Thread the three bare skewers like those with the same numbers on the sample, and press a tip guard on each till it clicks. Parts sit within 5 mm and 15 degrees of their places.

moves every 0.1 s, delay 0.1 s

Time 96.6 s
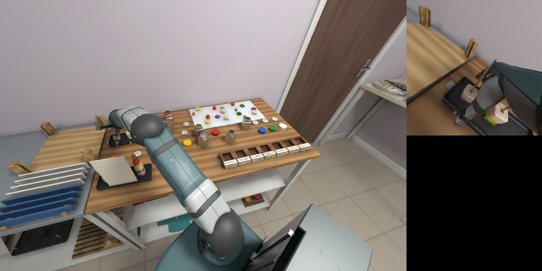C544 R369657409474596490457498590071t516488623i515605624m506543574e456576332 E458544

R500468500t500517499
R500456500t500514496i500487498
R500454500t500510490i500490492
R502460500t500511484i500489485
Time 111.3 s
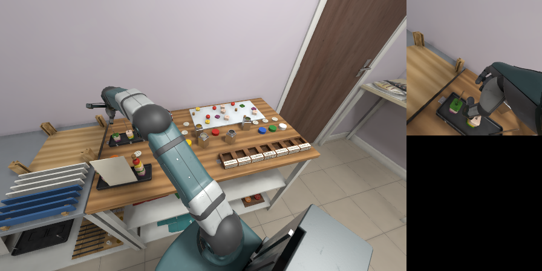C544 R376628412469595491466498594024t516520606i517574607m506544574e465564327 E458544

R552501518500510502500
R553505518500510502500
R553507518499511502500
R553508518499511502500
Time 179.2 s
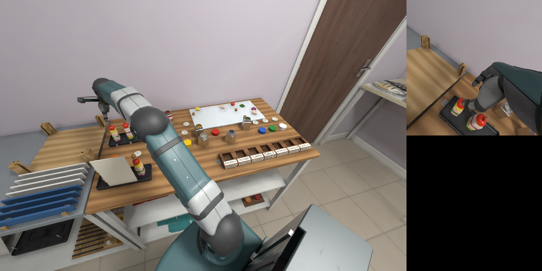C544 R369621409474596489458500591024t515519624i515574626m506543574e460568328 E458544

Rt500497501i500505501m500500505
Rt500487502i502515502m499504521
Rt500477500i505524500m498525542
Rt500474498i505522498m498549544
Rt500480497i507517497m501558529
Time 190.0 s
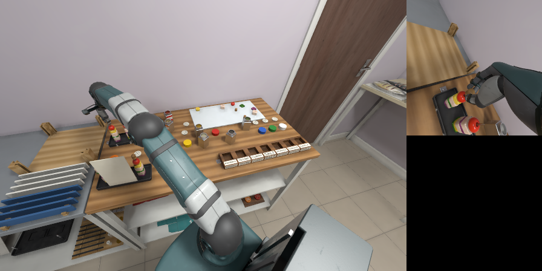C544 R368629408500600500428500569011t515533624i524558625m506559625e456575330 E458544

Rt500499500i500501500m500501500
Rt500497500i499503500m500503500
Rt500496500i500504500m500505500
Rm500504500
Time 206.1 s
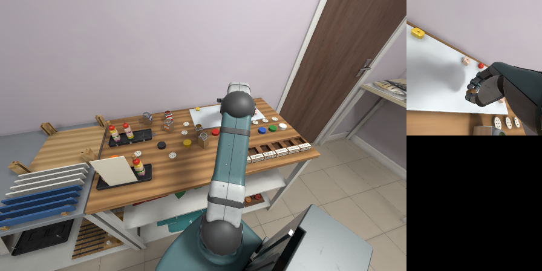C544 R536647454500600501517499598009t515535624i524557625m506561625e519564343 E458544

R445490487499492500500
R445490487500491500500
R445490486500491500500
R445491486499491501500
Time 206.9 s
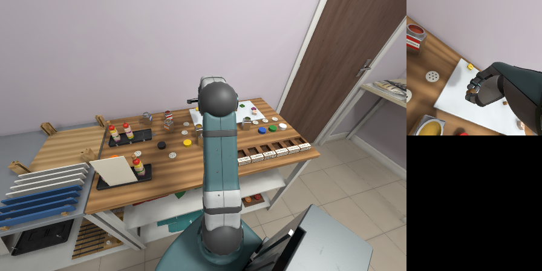C544 R487638441500600501489499599009t515535624i524557625m506561625e502552331 E458544

R445490486500491500500
R445491486500491500500
R444491486500490500500
R444490486500490500500
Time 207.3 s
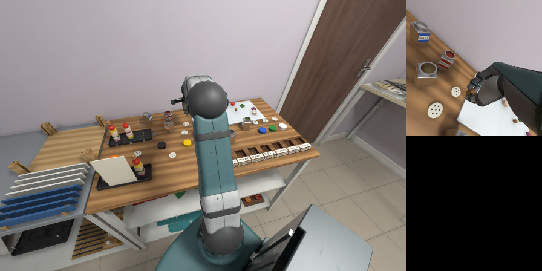C544 R468635436500600501477499597009t514535624i524557625m506561625e497551328 E458544

R444490486500491500500
R445490486500491500500
R445491485500491500500
R444490485500491500500
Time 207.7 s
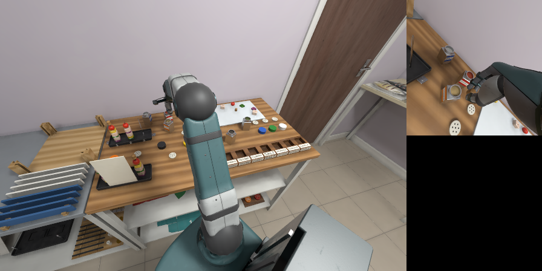C544 R445631430500600501463499593009t514535624i524557625m506561625e490551326 E458544

R444490485500491500500
R445491486500491500500
R446491486500491500500
R448491486500492500500
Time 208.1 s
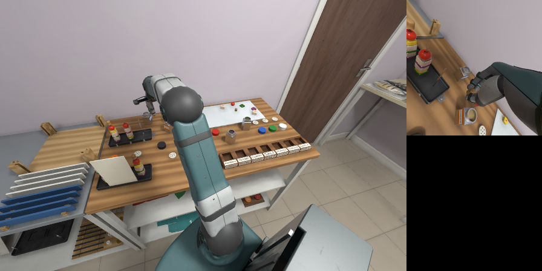C544 R422626424500600500450500587009t514535624i524557625m506561625e482553326 E458544

R451491486500493500500
R457494488500494501500
R463496490500494500500
R470498492500495500500
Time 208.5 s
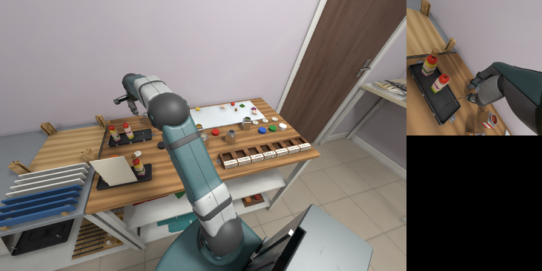C544 R400623418500600500440500580009t514535624i524557625m506561625e472559328 E458544

R475501493500496501500
R482504495
R489505497
R495504498500499500500
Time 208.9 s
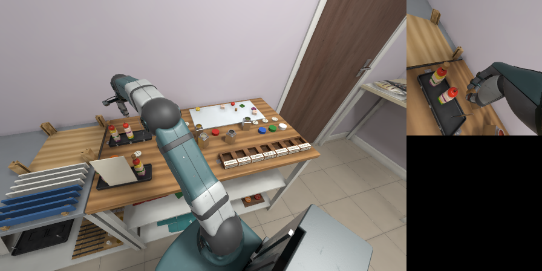C544 R391623416500600500436500577009t514535624i524557625m506561625e469562328 E458544

R499502499
hold
R500500500
hold
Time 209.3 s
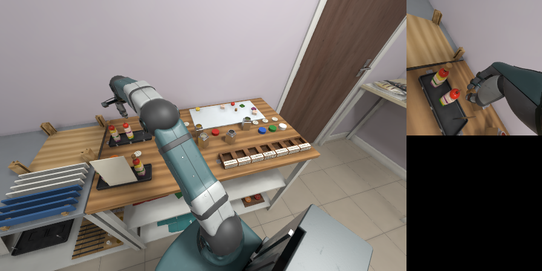C544 R390625416500600500436500577009t514535624i524557625m506561625e468563328 E458544

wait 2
R497501497500499500500
R493502495500497499500
R491502493500496498500
R491502493500496498500
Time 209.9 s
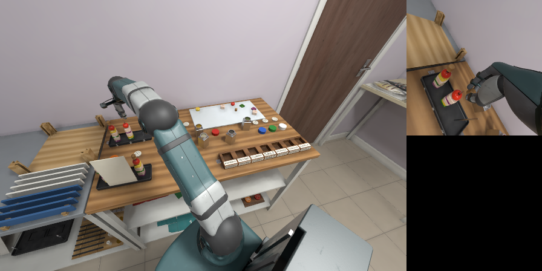C544 R388625414501600500434500575009t514535624i524557625m506561625e467563328 E458544

R495502496
R498503498t501508497m500495498
R499503499
R499503500
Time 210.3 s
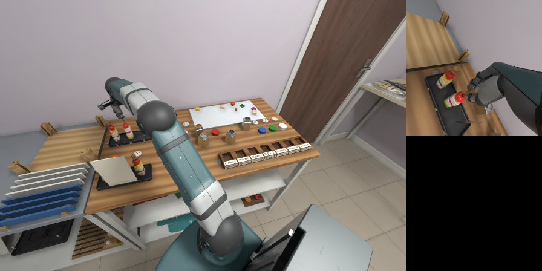C544 R386626413502600500432501573009t515535624i524557625m506561625e466564328 E458544

R500503500
R500504500
R500505500
R500506500
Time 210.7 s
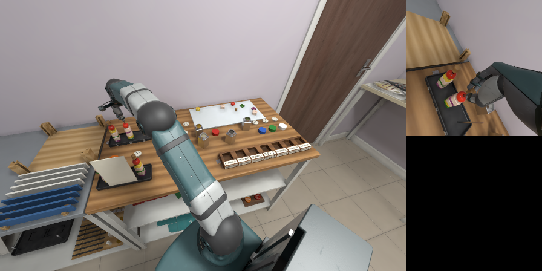C544 R386628413502600500432501573009t515535624i524557625m506561625e466564328 E458544

R500505500
hold
R500501500
hold
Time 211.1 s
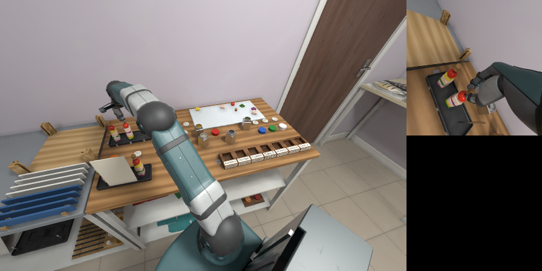C544 R386629413502600500432501573009t515535624i524557625m506561625e465564328 E458544

hold
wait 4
R500500501
hold
hold
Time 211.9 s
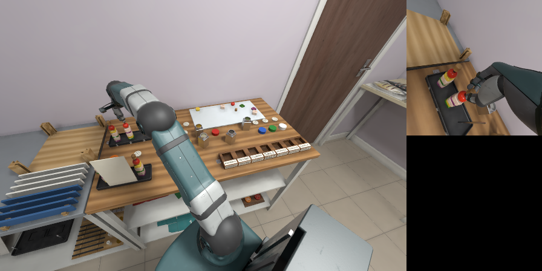C544 R386629413502600500432501573009t515534624i524557625m506561625e465564328 E458544

Rt500506498i499498499m500497498
Rt500502500i500499500m500499500
Rt500499500i500501500m500501500
Rt500497500i500503500m500504500
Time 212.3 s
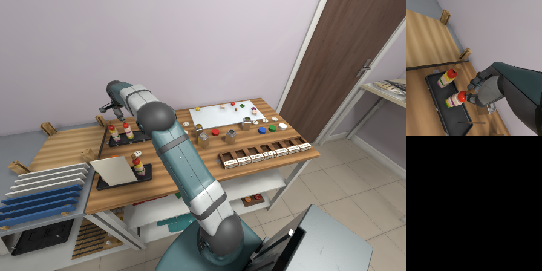C544 R386629413502600500432501573011t515533624i524557625m506561625e465564328 E458544

Rt500496500i500505500m500505500
hold
Rt500498500i500505500m500501500
hold
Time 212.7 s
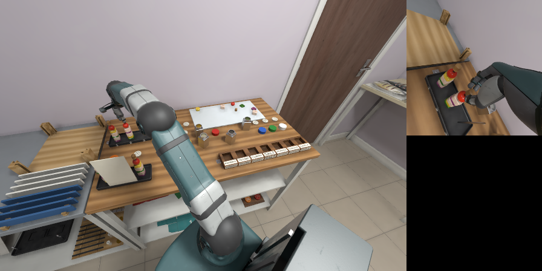C544 R386629413502600500432501573019t515530624i524562625m506566625e465565328 E458544

Rt500499500m500499500
R500501500
Ri500501500
R500495500
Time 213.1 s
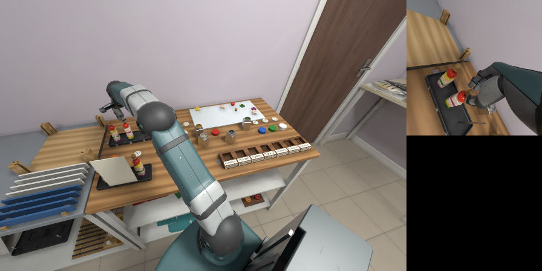C544 R386630413502600500432501573021t515529624i524565625m506565625e465565329 E458544

R500487500t500505500i500496500m501496500
R500485501500502501500
R500488502500503502500i500496500m500496500
R501494502t500504500i500495500m500496500
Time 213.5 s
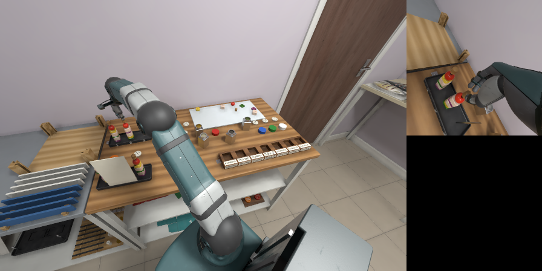C544 R386625413501600500433501574014t515533624i524562625m507562625e466564328 E458544

Rt500504500m500496500
R500500500t500504500i500495500m500496500
R500501500t500504500i500495500m500496500
Rt500504500i500495500m500496500
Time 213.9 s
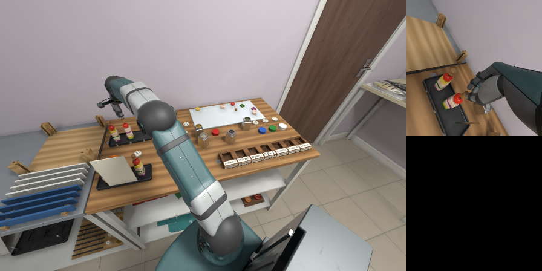C544 R386624413500600500434500575005t515537624i524557625m507557625e466564328 E458544

R500501500t500504500i500495500m500496500
R500501500t500504500i500496500m500495500
Rt500502499i500498499m500499499
R500501500t501507498i499496499m500497499
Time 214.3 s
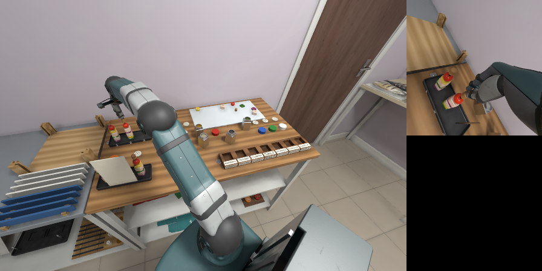C544 R386625413500600500434500575000t515541624i524552626m507552625e466564328 E458544

R500502500t501510497i499495498m499496498
R500503500t501506498i499496499m499497499
R500504500t500503499i499498499m500499500
R499507501m500499500
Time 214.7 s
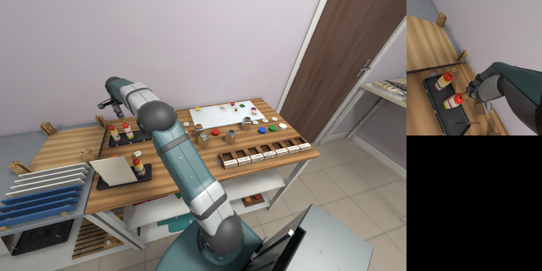C544 R386625414500600500434500575000t515543624i524551625m506551625e466564328 E458544

R499511502t501504499i499497499m500498499
R498516503t501509497i499495498m500496498
R497522504
R496528505t501509497
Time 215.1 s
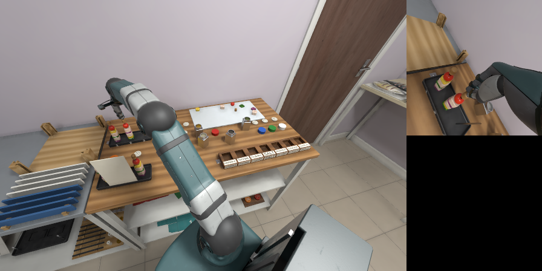C544 R385626415500600501434499575000t515542624i524550625m507551624e464565330 E458544

R495533506
R496534507
Ri499497499
Rm499498499
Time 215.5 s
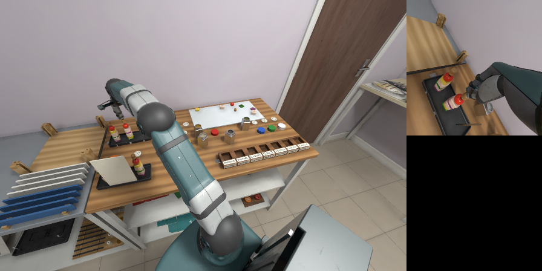C543 R384626416499600501434499575000t515541624i524549625m507550624e463566331 E458544

R497534506499500499500
R497533506
R498526504t502509497m500498499
R499518503499500499500
R500509501t501504499i500501500m500501500
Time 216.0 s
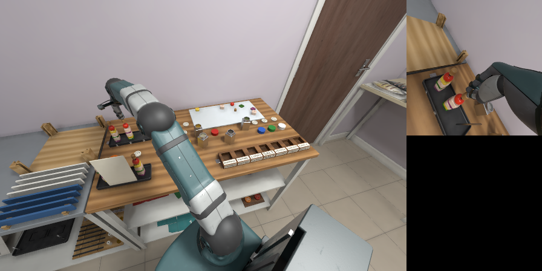C544 R384626415500600500434500575000t514542624i524549625m506550624e464565330 E458544

R501502500t501498500i500505500m500505500
R501499500t501489501i501512501m500512501
R501497500t501492501i500508500m500507501
Rt500485501i500511500m500510501
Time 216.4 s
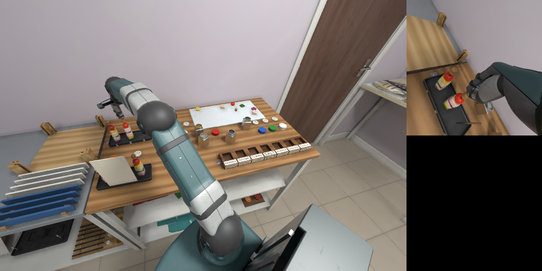C544 R386625413500600499434501575000t515541623i524554625m506555624e466564328 E458544

Rt500492500i500506500
Rt500495500
Rm500501500
hold
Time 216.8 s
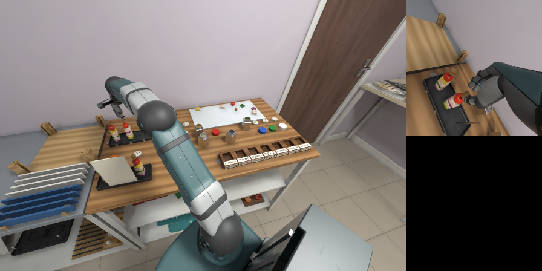C544 R386625413500600500434500575021t515528624i524564625m506565625e466564328 E458544

R500501500t500501500
R501506500
R501511499
R501513499
R500511499
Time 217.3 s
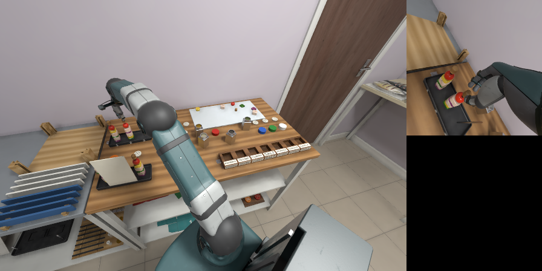C544 R386627413500600500434500575021t515529624i524564625m506565625e466564328 E458544

R500506500
R500502500
hold
Rt500505500i500495500m500495500
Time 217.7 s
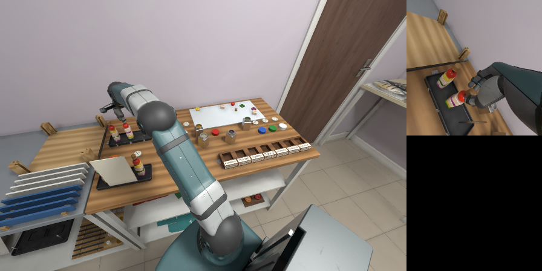C544 R386630413500600500434500575020t515529624i524564625m506565625e466564328 E458544

hold
Rt500505500i500494500m500495500
Rt499500500i500494500m500495500
Ri500494500m500497500
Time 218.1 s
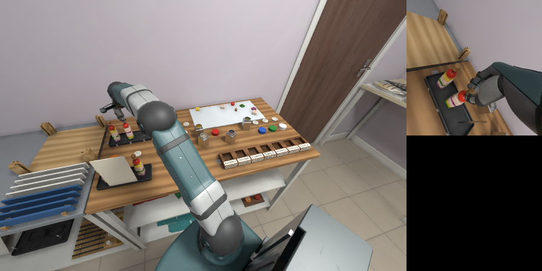C544 R386630413500600500434500575012t515532625i524559626m506560626e466564328 E458544

Rt500504499i499498499m500498499
Rt501509497i499498498m500498498
Rt501510497m500497498
R500499500i499497498m500496498
